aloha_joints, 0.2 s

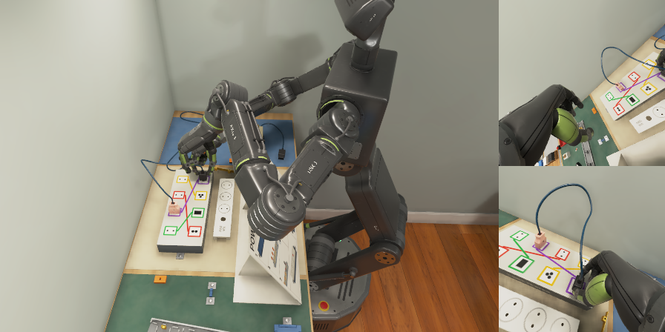R joints 51 1 -72 86 27 -66 65, 457 183 887, -11 31 -94, 94 33 0, 12, tips 15 29 125, 15 70 125, 7 43 74, -10 40 66, -22 39 60. L joints 122 83 -98 134 75 -103 59, 348 378 1123, -16 18 -97, -94 -34 9, 29, tips 15 -16 124, 15 -77 125, 6 -44 74, -9 -40 66, -21 -39 59. Torso joints 461. Base. Camera -10 941 1768, 26 -67 -70, -93 -37 1
[2.126, 1.454, -1.702, 2.336, 1.306, -1.796, 1.038, 0.30, 0.015, -0.016, 0.124, 0.015, -0.077, 0.125, 0.006, -0.044, 0.074, -0.009, -0.040, 0.066, -0.021, -0.039, 0.059, 0.894, 0.012, -1.258, 1.499, 0.465, -1.150, 1.135, 0.13, 0.015, 0.029, 0.125, 0.015, 0.070, 0.125, 0.007, 0.043, 0.074, -0.010, 0.040, 0.066, -0.022, 0.039, 0.060, 0.461, 0.000, 0.000, 0.000]

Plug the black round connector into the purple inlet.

[2.126, 1.454, -1.702, 2.335, 1.305, -1.796, 1.038, 0.30, 0.015, -0.016, 0.124, 0.015, -0.077, 0.125, 0.006, -0.044, 0.075, -0.010, -0.041, 0.066, -0.021, -0.039, 0.059, 0.894, 0.012, -1.258, 1.499, 0.466, -1.149, 1.134, 0.00, 0.016, 0.042, 0.120, 0.017, 0.056, 0.122, 0.007, 0.043, 0.072, -0.010, 0.040, 0.064, -0.021, 0.039, 0.059, 0.461, 0.000, 0.000, 0.000]
